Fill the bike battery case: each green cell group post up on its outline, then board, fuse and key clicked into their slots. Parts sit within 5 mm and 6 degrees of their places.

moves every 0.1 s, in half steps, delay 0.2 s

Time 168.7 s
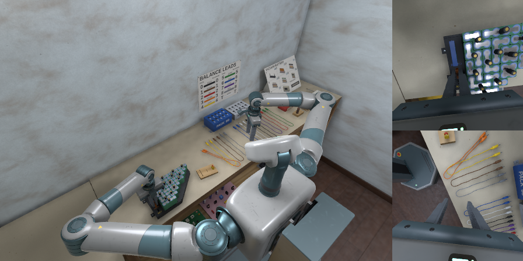C542 R575729489500600500489500599060e659665477 L433764399500600500580500559008e397678325

hold
L501496499500500500510
L501496499500500500508
hold
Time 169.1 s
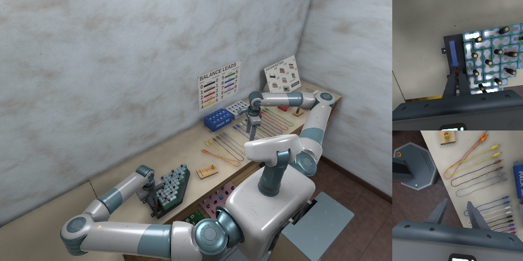C542 R575729489500600500489500599060e659664477 L434764399500600500580500559013e397678325

hold
L501488499
L501468499
L500440500
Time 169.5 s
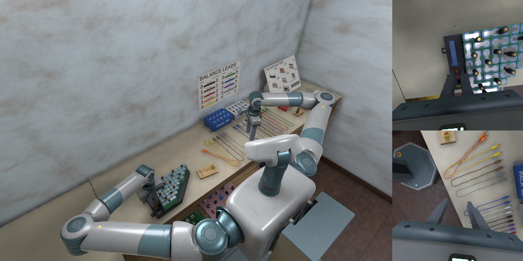C542 R575729489500600500489500599060e659664477 L434764399500600500580500559016e397677325

L499414499
L504412501500500500510
L513434507500502500500
L538462524
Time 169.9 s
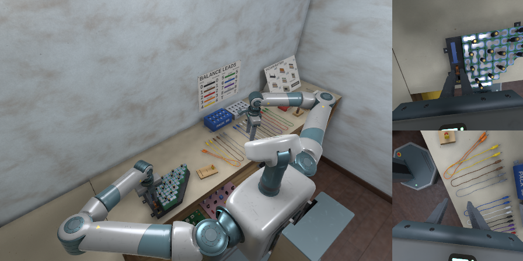C542 R575729489500600500489500599060e659664477 L434753400500600500580500559016e397674324

L570482552500506500500e511480587
L601494576500508500500e521482629
L626498594500510500500e533486657
L639498600500510500500e548488671
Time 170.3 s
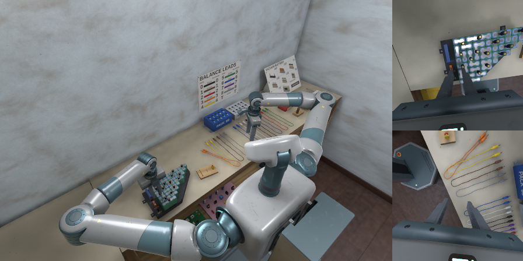C542 R575729488500600500489500599060e659665477 L441747405500600500582500558026e398669330

L645498603500510500500
L646500604500510500500
L646500604501510499500
L646500604501512499500e597502654
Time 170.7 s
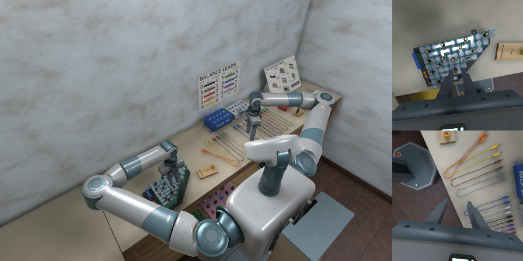C542 R575729489500600500489500599060e659665477 L464746422499600499585501553026e405667358

L643498604501512499500e608500645
L643498604501512499500
L643498604503510500500
L636498598504510498500
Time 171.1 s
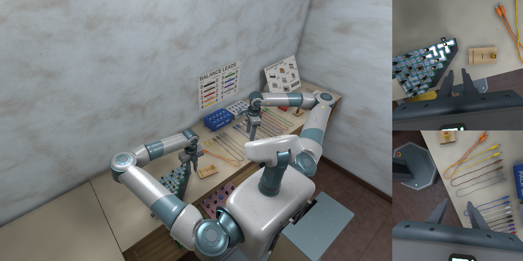C542 R575729489500600500489500599060e659665477 L486747438499600499588501548026e422667385

L622498587504508498500
L590512565501506499500
L554536539501504499500
L523556519
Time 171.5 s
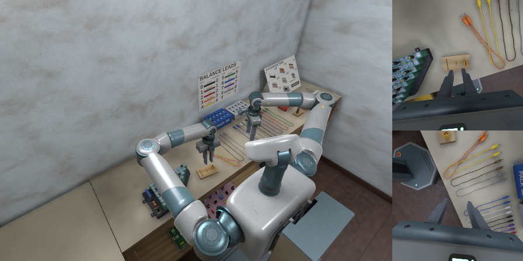C542 R575729489500600500489500599060e659665477 L512747457499600499591501542026e442668405

L506564505
L500554500
L500532497
hold
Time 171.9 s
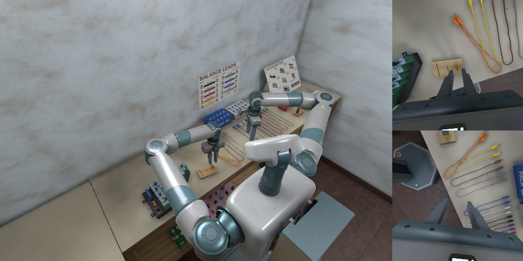C542 R575729489500600500489500599060e659665477 L516756461500600499591500541026e450673410

hold
hold
hold
hold
hold
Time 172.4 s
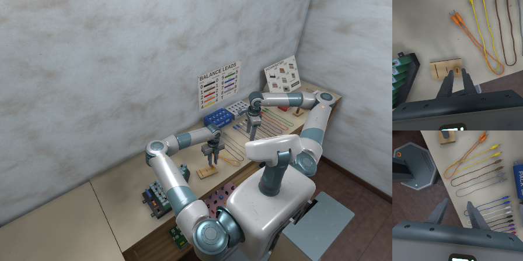C542 R575729489500600500489500599060e659665477 L516759461500600500591500541026e450676410

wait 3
L498522496
L498544496
L498550496
L497540497
L499522499
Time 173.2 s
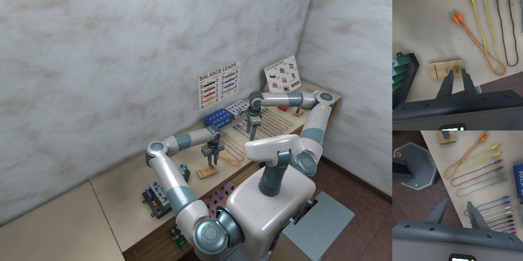C542 R575729489500600500489500599060e659665477 L516761461500600500591500541026e450678410

hold
hold
L500498497500500500474
hold
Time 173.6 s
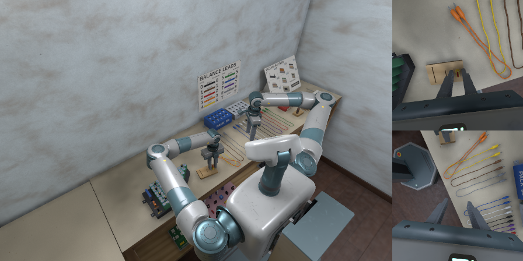C542 R575729489500600500489500599060e659665477 L516767461500600500591500541026e450681410

hold
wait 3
L500492497
L500482497
L500466497
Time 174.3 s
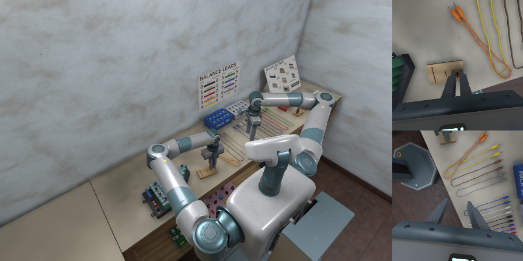C542 R575729489500600500489500599060e659665477 L516767461500600500591500541011e450681410

L500448497
L500420497
L500400497
L497398494
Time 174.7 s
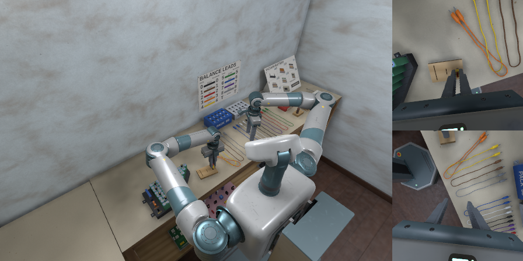C542 R575729489500600500489500599060e659665477 L516761461500600500591500541011e450679410

L490414488
L466444469500498500500e467462474
L442472445500494500500e443474458
L411490419500492500500
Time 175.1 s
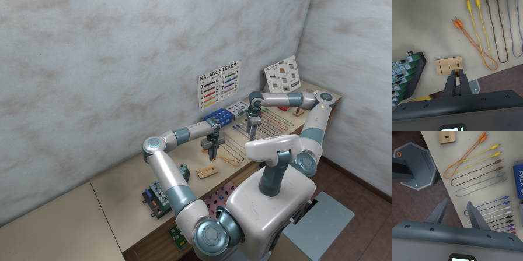C542 R575729489500600500489500599060e659665477 L515746460500600500591500541011e448669409

L392498399499490499500
L382498389497490500500
L377498385497490500500
L377500385499490501500
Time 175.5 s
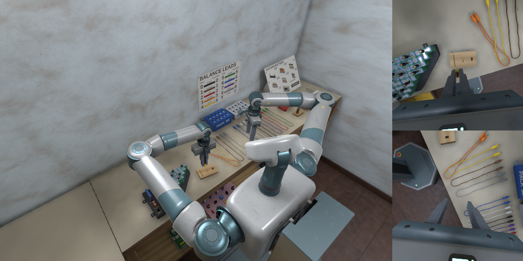C542 R575729489500600500489500599060e659665477 L500744447500600501589500545011e435665398

L376500384499490501500
L376500384497490500500e408502356
L376500384497490500500e416498344
L375498385497490500500
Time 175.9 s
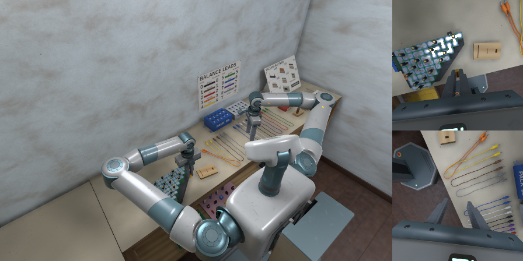C542 R575729489500600500489500599060e659665477 L480744428500600500586500550011e416665378

L376500384499490501500
L377498385499490501500
L380498388499490501500
L398498404500492500500e477514349
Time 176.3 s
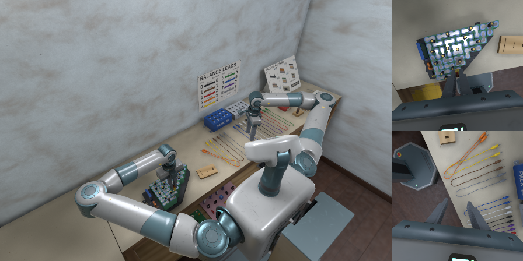C542 R575729489500600500489500599060e659665477 L458744409500600500583500555011e403666350

L418502423500494500500e489510383
L449510452499496501500
L475522474
L491550489
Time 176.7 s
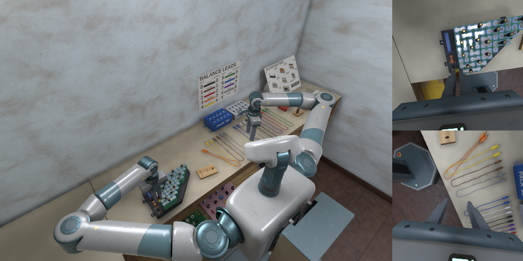C542 R575728488500600500489500599060e659665477 L441744394501600500581499559011e397668323

L498574496
L500582497
L500570497
L501544499
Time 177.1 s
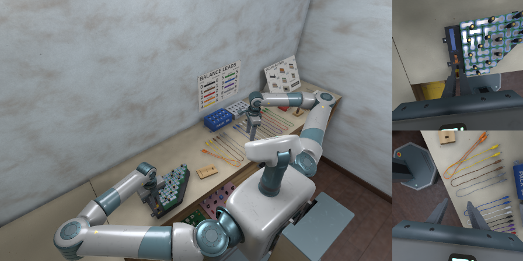C542 R575729489500600500489500599060e659665477 L439753392500600499580501560011e397672319

L501520499
hold
hold
hold
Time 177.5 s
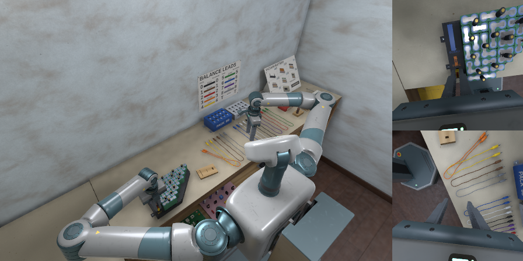C542 R575729489500600500489500599060e659665477 L439760392500600499580501560011e397677320

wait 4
L501502499
L500506500
L500510500
L500514500e499500504
L501518499
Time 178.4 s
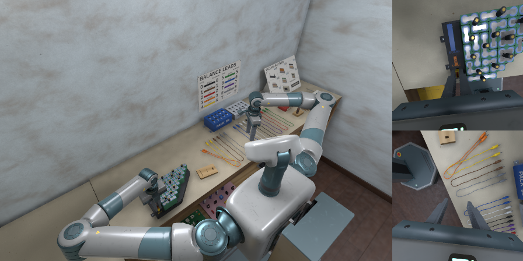C542 R575729489500600500489500599060e659665477 L439761392500600499580501560011e397678320

L501524499
L501528499
L501528499501500499500
L500526497
